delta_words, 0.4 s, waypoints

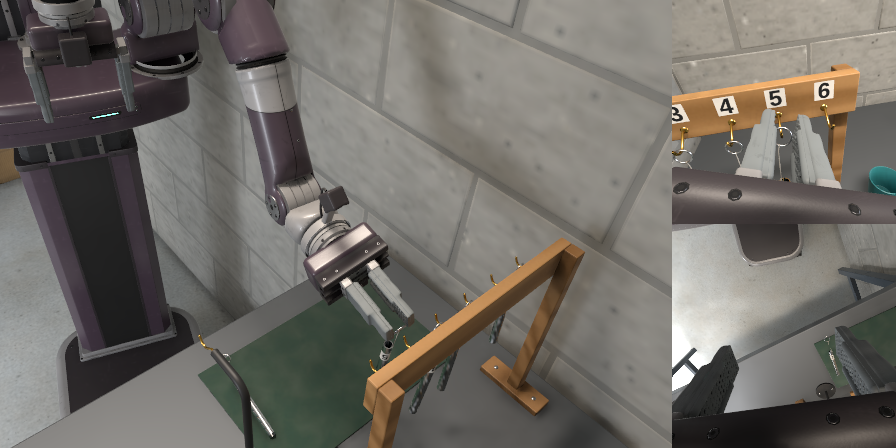R -312 432 715, 0 100 0, 92 0 39, 94. L 100 531 440, 56 12 -82, -81 30 -51, 19. Base. Camera 810, 4 66 75, 100 -6 0

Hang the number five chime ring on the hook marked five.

R right 0 L right 8 down 10 near 9 close 4 B500500500
